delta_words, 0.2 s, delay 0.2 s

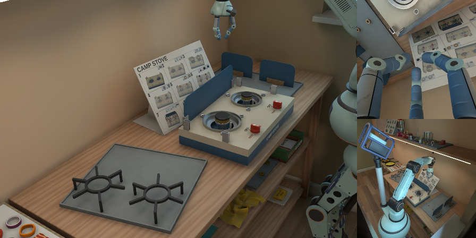R 162 562 1707, -2 100 -2, -99 -1 10, 22, tips 0 -19 147, 17 9 147, -16 9 146. Base. Camera 1714, -2 49 87, 100 4 0

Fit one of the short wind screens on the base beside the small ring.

R right 32 down 12 away 89 cw 17 tipright 1 close 1t500500500i500500500m500500500 B500500500
